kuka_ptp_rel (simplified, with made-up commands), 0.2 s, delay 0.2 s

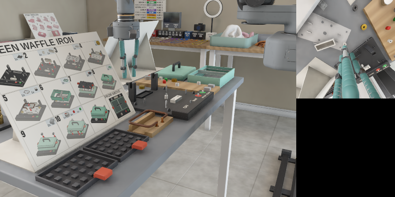R joints -5 -1 54 76 -15 58 -11, 664 55 92, -2 0 -100, 1 -100 0, 32. Torso joints 797. Base. Camera 43 1014 355, 46 -83 -31, -88 -48 0

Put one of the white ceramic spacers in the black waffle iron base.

PTP_REL {A1 -0.01, A2 0.05, A3 1.09, A4 -0.21, A5 0.32, A6 -1.04, A7 0.24}
